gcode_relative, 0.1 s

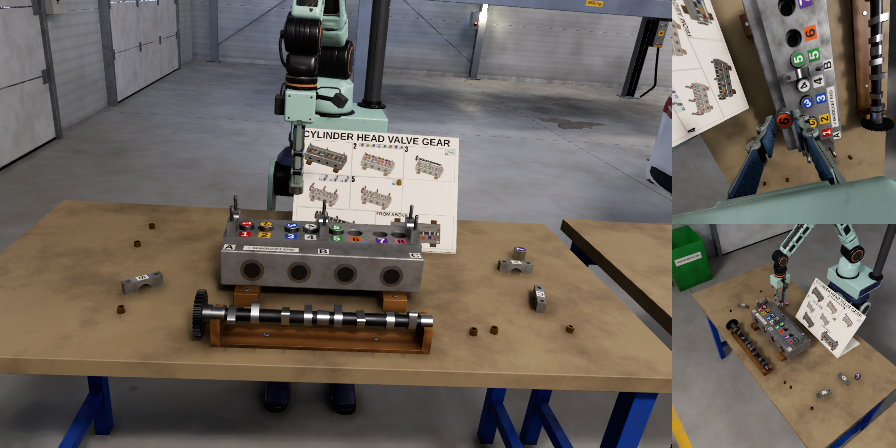R 497 -79 1029, 0 0 -100, 100 0 0, 29. Base. Camera 1583 -66 1387, -92 7 -39, 4 100 7

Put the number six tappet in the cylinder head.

G91 G1 X8.4 Y20.6 Z3.5 A0.0 B0.0 C0.0 S0.0
